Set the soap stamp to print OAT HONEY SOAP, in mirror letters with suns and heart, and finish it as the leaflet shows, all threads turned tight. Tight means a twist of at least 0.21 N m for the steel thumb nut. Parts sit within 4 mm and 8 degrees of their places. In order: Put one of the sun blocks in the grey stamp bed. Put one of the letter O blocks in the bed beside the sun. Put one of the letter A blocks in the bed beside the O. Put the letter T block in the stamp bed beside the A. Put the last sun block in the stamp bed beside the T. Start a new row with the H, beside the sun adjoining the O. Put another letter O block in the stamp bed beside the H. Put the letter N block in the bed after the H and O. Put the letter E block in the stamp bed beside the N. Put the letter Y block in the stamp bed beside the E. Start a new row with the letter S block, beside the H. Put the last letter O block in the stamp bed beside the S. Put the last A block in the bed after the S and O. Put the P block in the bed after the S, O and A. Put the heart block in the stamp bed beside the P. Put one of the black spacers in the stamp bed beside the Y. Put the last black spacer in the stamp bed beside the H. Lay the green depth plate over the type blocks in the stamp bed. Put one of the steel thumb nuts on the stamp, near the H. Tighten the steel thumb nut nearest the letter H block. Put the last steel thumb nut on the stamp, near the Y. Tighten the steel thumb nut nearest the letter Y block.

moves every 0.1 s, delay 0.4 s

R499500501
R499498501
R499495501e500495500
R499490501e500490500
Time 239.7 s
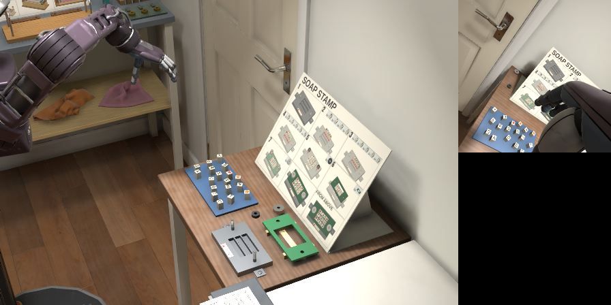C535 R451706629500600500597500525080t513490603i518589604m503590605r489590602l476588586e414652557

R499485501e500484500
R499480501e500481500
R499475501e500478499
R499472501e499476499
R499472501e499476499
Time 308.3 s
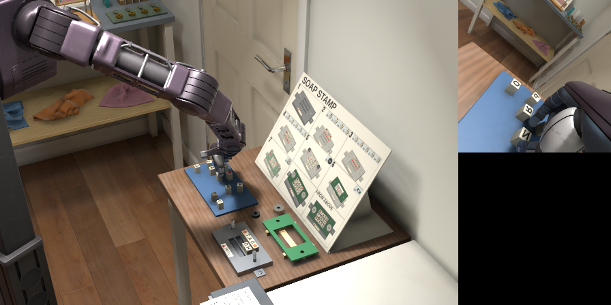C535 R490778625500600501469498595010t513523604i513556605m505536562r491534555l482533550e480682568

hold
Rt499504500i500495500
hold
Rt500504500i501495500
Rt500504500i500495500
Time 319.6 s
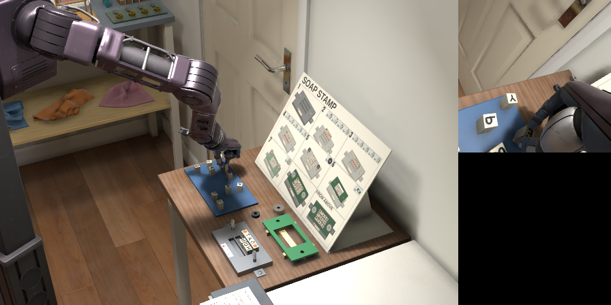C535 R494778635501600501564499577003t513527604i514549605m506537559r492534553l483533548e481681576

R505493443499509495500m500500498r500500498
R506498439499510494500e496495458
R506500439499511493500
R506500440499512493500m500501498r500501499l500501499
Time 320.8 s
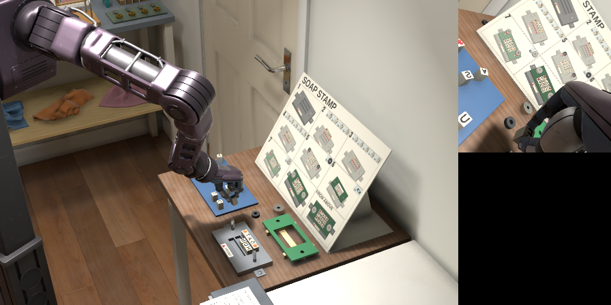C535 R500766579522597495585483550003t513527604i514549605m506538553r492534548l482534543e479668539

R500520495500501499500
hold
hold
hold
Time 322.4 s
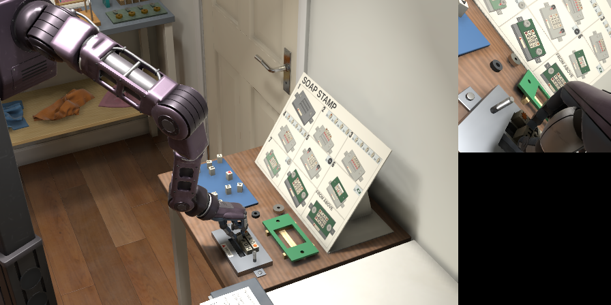C535 R503777559523597490590483541003t513527604i514549605m506538553r491535547l482535543e475675536

Rt501506498i501494498
Rt499500500i500499500
Rt500498500i500502500
Rt500496500i500504500
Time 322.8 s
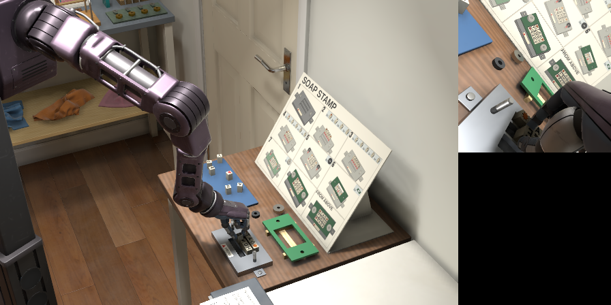C535 R503778559518598488591488541003t513527604i514549605m506538553r491535547l482535543e476673536

Rt500496500i499505500
hold
Rt500499500i499504500
Ri500504500
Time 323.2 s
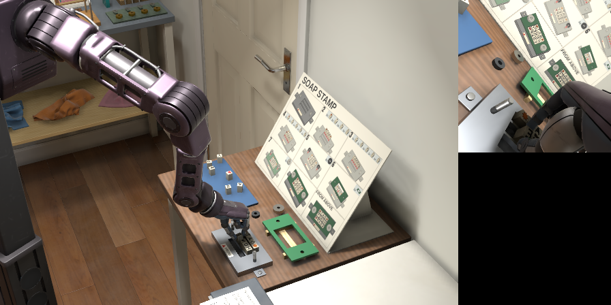C535 R503777559518598488591488541006t513525605i514550606m506538553r491535547l482535543e476673536

Ri500504500
Ri500504501
R500494501
R500484502i499505501
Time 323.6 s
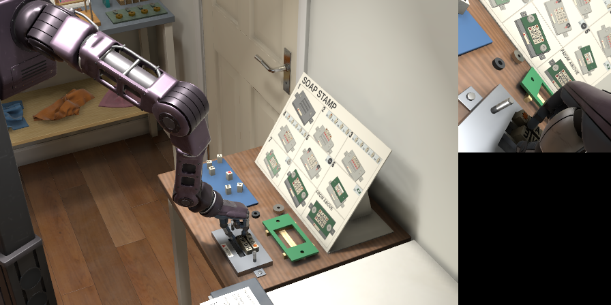C535 R503777559518598488591488541010t513522604i513553605m506538553r491535547l482535543e476673536

R499477509500498500500m500500501
R495477522499494501500i500501500m500499504r500500501l500499501
R493483538499488503500i500499500m500500505r500499505l500498504
R491491551499483504500m500500505r500499504l500499503
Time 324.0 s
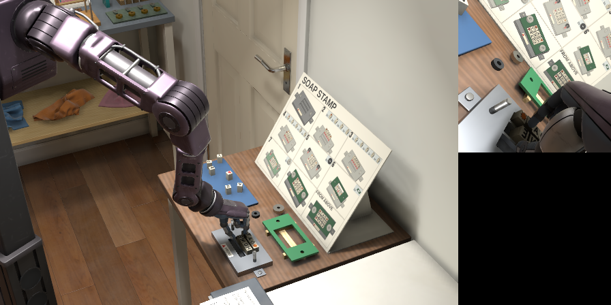C535 R503776559518598488591488541012t513522604i513556606m506538552r491535547l482535543e476672536

R490497557499480505500m500500503l501499505
R490499559499477506500r500500502
R490500558499474506500m499500502l501499503e509503523
R490499557500473506500r500500502e510502527
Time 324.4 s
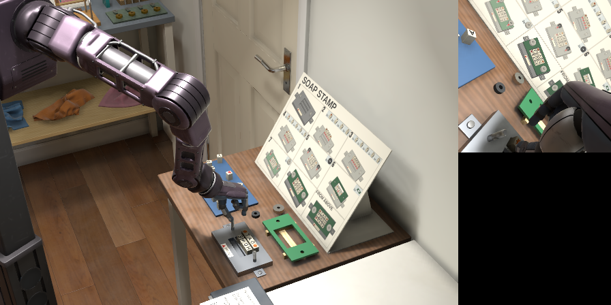C535 R502768569517598489586491550012t513522604i513557606m506538557r491534550l482534545e477667533

R490499557500472506500r500500502l500500501
R490499556500472506500m500500502l500500501
R490499557501471506500r500500502
R490499557501472505500
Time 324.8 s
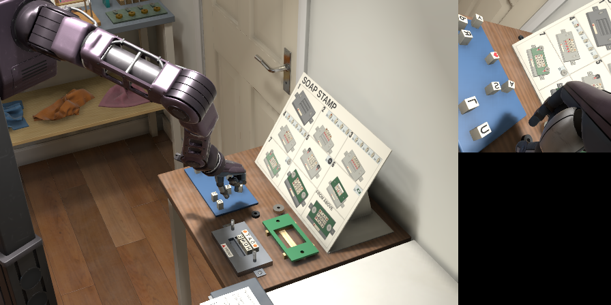C535 R499768593512599493565497576012t513522604i513557606m505537559r491534553l482533549e480668540

R490499558502473504500
R489499559502475504500m500499501
R489501555501479503500
R490505551501483502500
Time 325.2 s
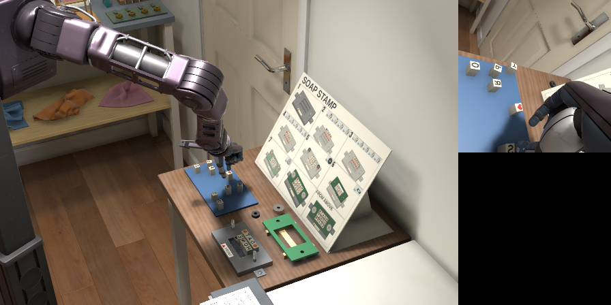C535 R495768615506600497532501595012t513522604i513557606m505537561r492534555l482533550e484669554

R492511539501488502500
R495518523501492501500
R498517509
hold
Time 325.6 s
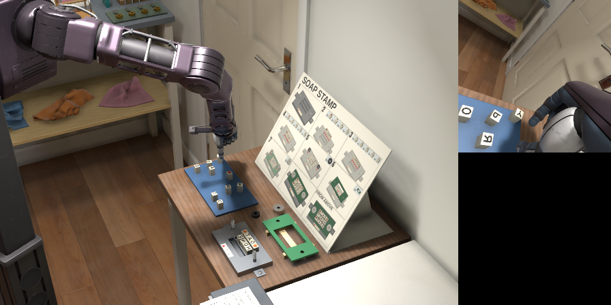C535 R492769638502600500500500600011t513522604i513557606m505536562r492534556l482533550e485672573

R499502500501500500500
hold
hold
R498505500500499500500
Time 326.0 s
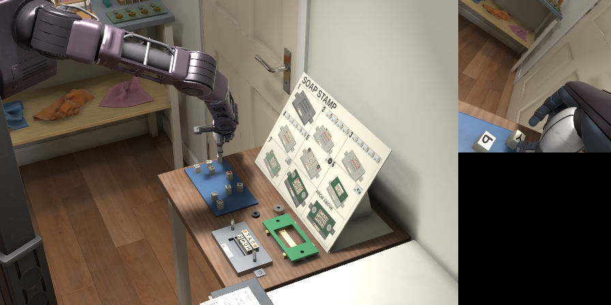C535 R491775647500600501490499599011t513522604i513557606m505536562r492534556l482533550e480680584

R498510499500497500500
R498510499
R498507499
hold
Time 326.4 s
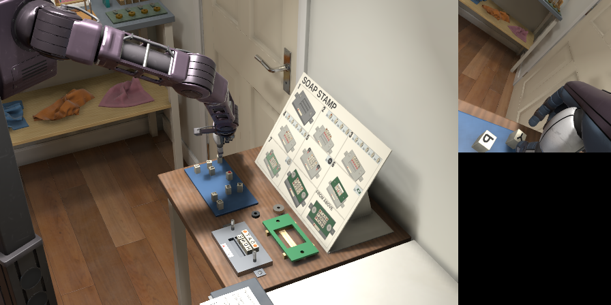C535 R491775647500600502489498599011t513522604i513557606m505536562r492534556l482533550e480681584

hold
hold
Rt499505500i500494500
hold
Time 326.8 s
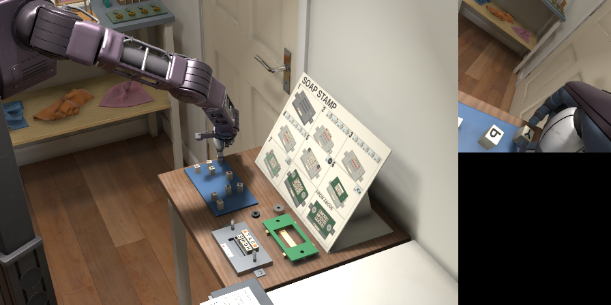C535 R491779646499600502487498599011t513522604i513557606m505536562r492534556l482533550e477684585

Ri500493500
Rt500504500i501493500
Rt500501500i500496500
Rt501505499i501494498r500500499
Rt501510497i502491496m500500498r500500498l500500498
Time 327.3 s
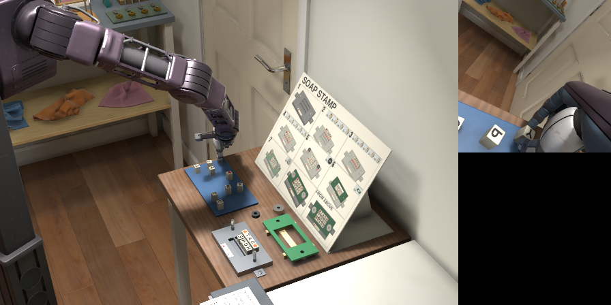C535 R490779646500600502487498599005t512526605i513552606m505536562r492534556l482533550e477685585

Rt501513495i502488495m500500497l501500498
R499498500r500500498
R499489501t501513496i502487496m500500497r500500498l501500498
R499479499500499499500r500500498
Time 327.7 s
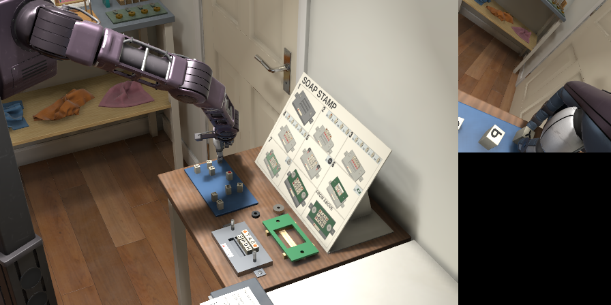C535 R490779646500600502487498599004t512526605i513549606m505536562r492534555l482533550e477685585

R500470491499495499500m500500497r500500498l500500498
R501469480499489498500
R504476466499481498500t502513496m500500497r500500498l500500498
R505486454498475497500e509488468
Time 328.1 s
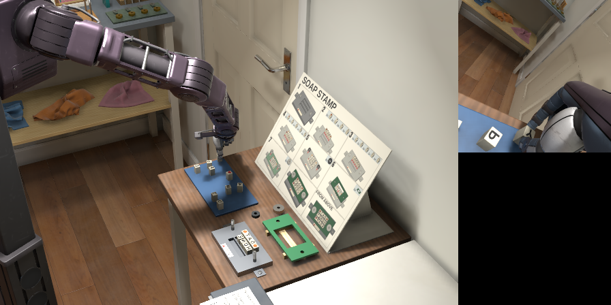C535 R490777647500600502487498599002t512527604i513549606m505536559r492534553l483533548e478684585

R506494448497470496500
R506499448496468496500m500500498r500501498l500501498
R506500449496465496500
R506500451495464496500
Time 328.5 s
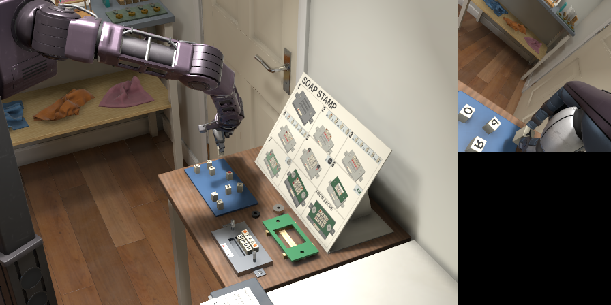C535 R492766637503600501469500595002t512527604i514549606m505537556r492534550l482533546e484672578

R506500452494464496500m500501499r500501499l500501499
R506500453493464496500
R506499452492464496500
R505499452492464496500
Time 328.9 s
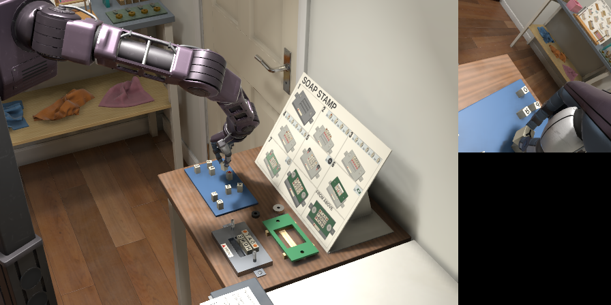C535 R494766617509600499431506572002t512527604i514549606m505537554r492534548l482534544e485670567

R505500451491464497500t503513496r499501499e499498488
R506500449491465497500e499501485
R506500448491467497500e499499484
R506501448491470498500e498500483
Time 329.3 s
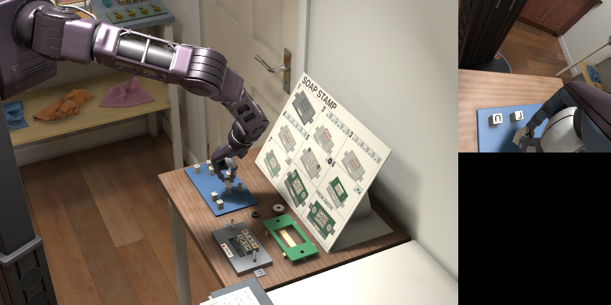C535 R496766598515599496406516531003t512527604i514549606m505538553r492535548l482535543e486668564

R506508452492475498500
R505516460494481498500
R503522475496488499500
R500522490497493500500
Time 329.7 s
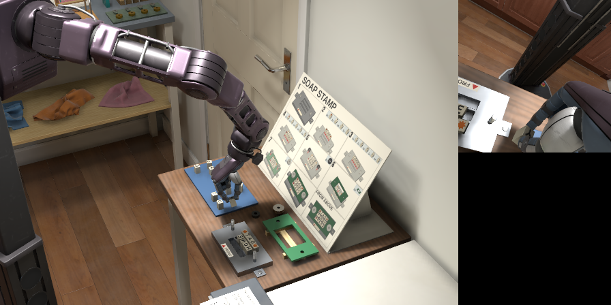C535 R499766578521598494403520483003t513527604i514549606m505538553r491536547l482535543e486666558

R499515499
hold
R499500500500500499500
hold
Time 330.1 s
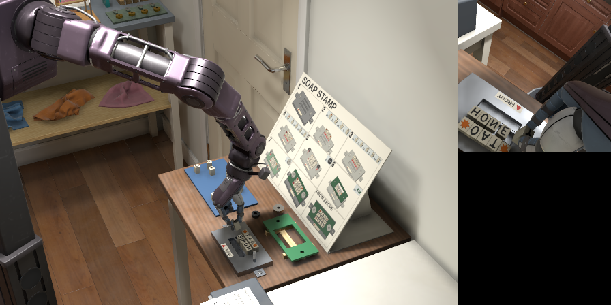C535 R501772564524597492410519460003t513527604i514549606m505538553r491536547l482535543e484669555

hold
R501501498500501501500
R503503496500502502500
R503504497
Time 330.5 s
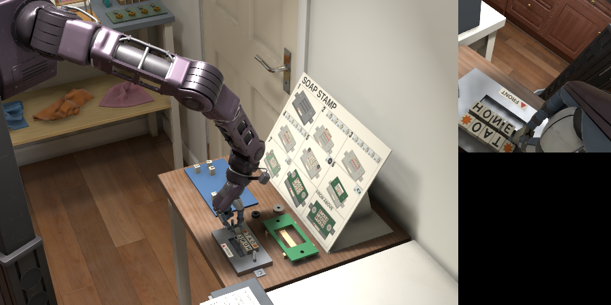C535 R501775564525597492411519459003t513527604i514549606m505538553r491536547l482535543e483673558

R500503499
R497502499
R496502499500500501500
R499501499498500505500
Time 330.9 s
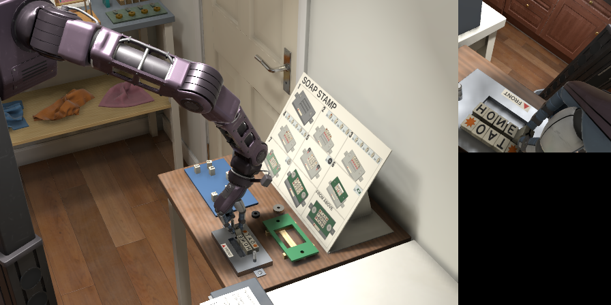C535 R502776563523597492410518460003t513527604i514549606m505538553r491536547l482535543e483674558

R502500502496501508500
R502499503496501507500
hold
hold
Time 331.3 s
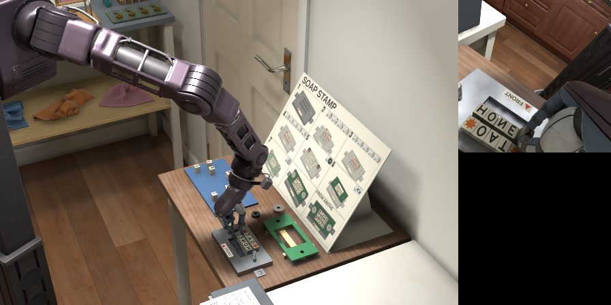C535 R501777562522597491410516460003t513527604i514549606m505538553r491536547l482535543e483675559

Rt501512497i502487495
hold
hold
Rt500509497i501490496
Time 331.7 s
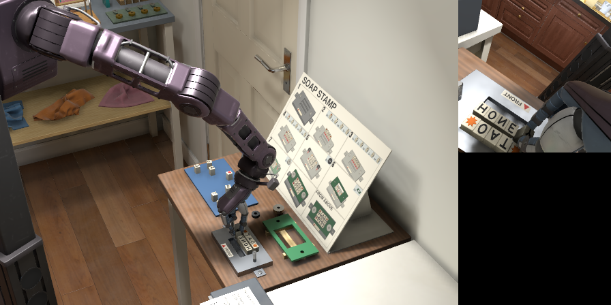C535 R502777563514598487408508461003t514528604i514549606m505538553r491536547l482535543e481680563

Rt500503499i500497499
Rt500499500i500501500
Rt500497500i500503500
Rt500494500i500504500
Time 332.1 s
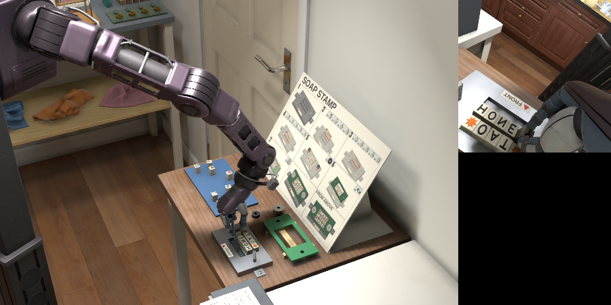C535 R502777563514598488408508461003t513527605i514549606m505538553r491536547l482535543e481680563

Rt500492500i500507499m500499504r500499504l500500502
Rt499492500i499505499m500499503r500499503l500499503
Rt499492500i500502499m500499507r500498506l501498505
R500498500r500500503l500499503
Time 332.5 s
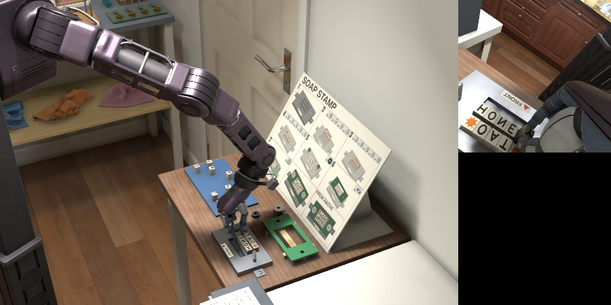C535 R502777563514598488408508461005t513526604i513552606m505538553r491536547l482535543e481680563

R500490500t499493501i500499500r500501503l500500503
R499481502501501500500t499498501m500500502r500500502l500500502
R497477509502507500500t500503500m500500502r500500502
R495479518503515500500t500505500
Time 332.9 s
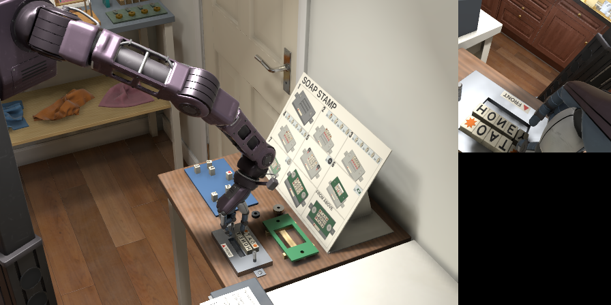C535 R501777563514598488408508461011t513523603i513557605m505536558r491534552l482533547e481679563

R495486528505525499500r500499501l501500501
R495493535506532499500
R495498537507536500500
R495500536507538501500
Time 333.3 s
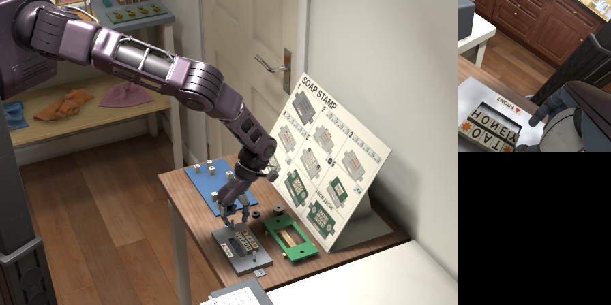C535 R501770565513598489406509466014t512519604i513556605m505536561r491535554l482533549e483674560

R495500533507539501500
R495500531507540501500
R495499531507539501500
R495499533506540501500
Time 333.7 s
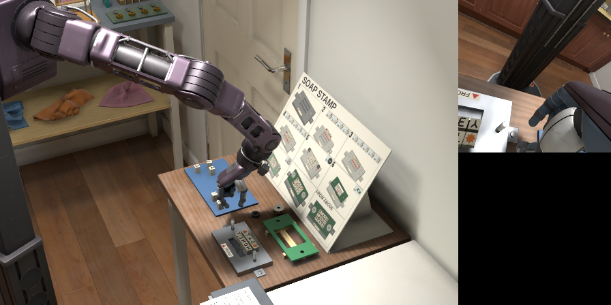C535 R500768578510599491401511510011t513522604i513556605m505536562r491534555l482533550e484672558

R495500534505539502500
R494501536505538502500
R494504535504535502500
R495509532503530502500
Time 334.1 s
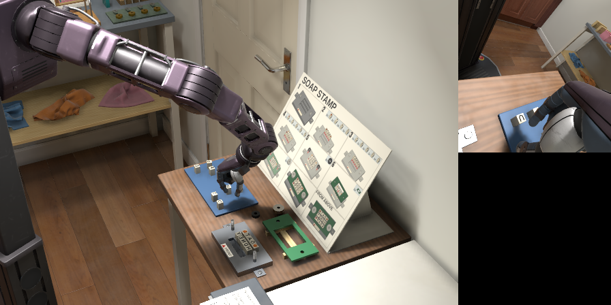C535 R499768591505600496421506560011t513522604i513556605m505536562r491534555l482533550e483673555

R496515522502521502500
R497519512502513501500
R498513504
R498506501
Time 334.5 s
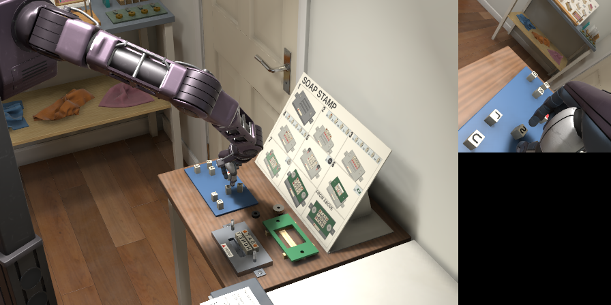C535 R497769605501600500459501591011t513522604i513556605m505536562r491534555l482533550e482674553

hold
hold
hold
R499505501
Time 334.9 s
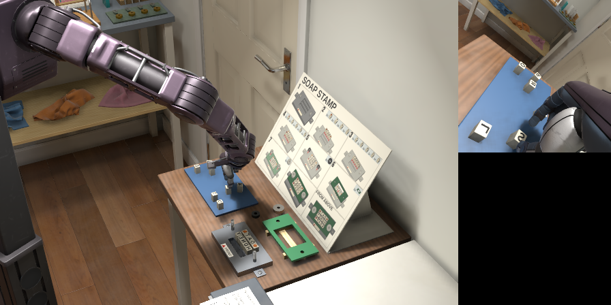C535 R497775610499600502474498597011t513522604i513556605m505536562r491534555l482533550e480679555

R499510501500499500500
R499511501
R499507500
hold
hold
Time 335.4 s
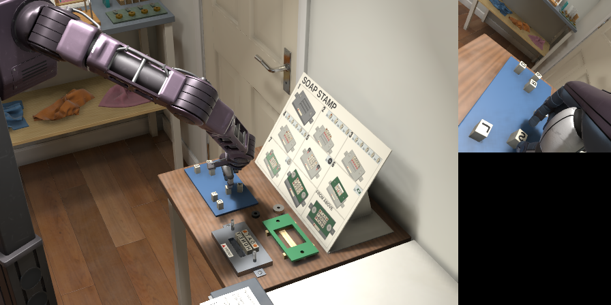C535 R497776610500600502474498597011t513522604i513556605m505536562r491534555l482533550e480680556

hold
Rt500504500i500496500
hold
R499500501t500504500i500496500
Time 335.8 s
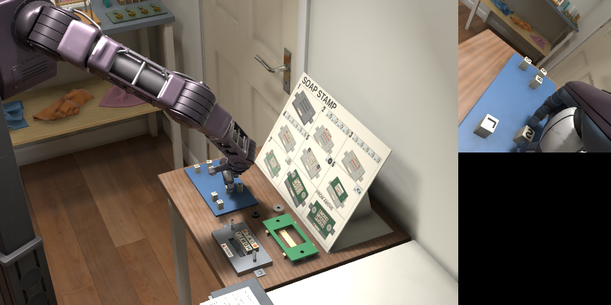C535 R497779610499600502473498596011t513522604i513556605m505536562r491534555l482533550e479683557

Rt500504500i500496500
Rt500504500i500496500
R499499500t500504500i501496500
Rt500503499i500497499
Rt501508497i501492497m500501498r500500498l500500498
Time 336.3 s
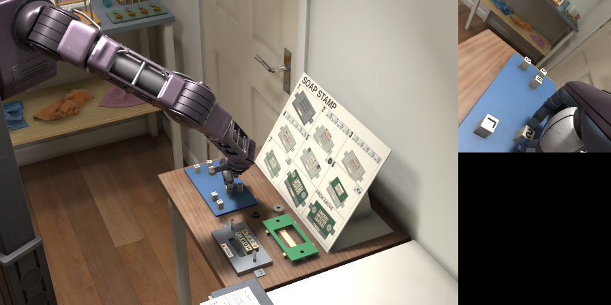C535 R497779610499600502473498596006t513526604i513553605m505536562r491534555l482533550e479683557

Rt501512496i502489496m500500497
Rr500500497
R499494501i502489496m500500497l501500498
R499484501r500500498
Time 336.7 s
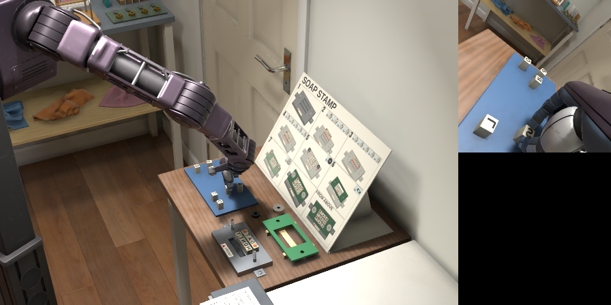C535 R497779610499600502473498596003t513527605i513551606m505536562r491534555l482533550e479683557

R500474495499503499500m500500497r500500498l501501498
R500468486499508498500
R501472474499516497500m500500497r500500498l500500498
R502482461500523496500
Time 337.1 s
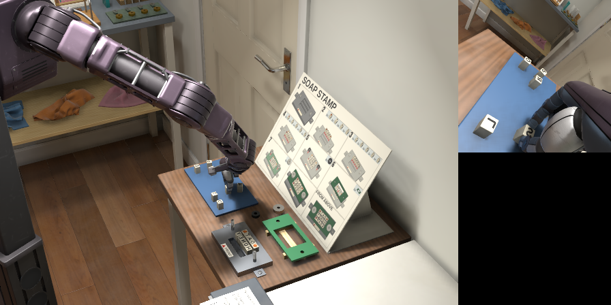C535 R497778610499600502473498596002t513528604i514550605m505536559r491534553l482533548e479683557

R503491458500525495500m500500498r500501498l500500498
R502497466500521496500
R502499476500517497500t502512496m500501498r500501498l500501499
R502500480501515497500
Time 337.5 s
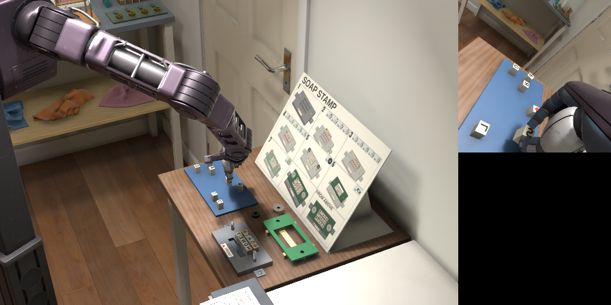C535 R497768605502600501484500599002t513528604i514550605m506537556r492534551l482534546e481672548

R502500480501515496500
R501500479501516496500
R501500479501516496500e479509476
R502500479501517496500
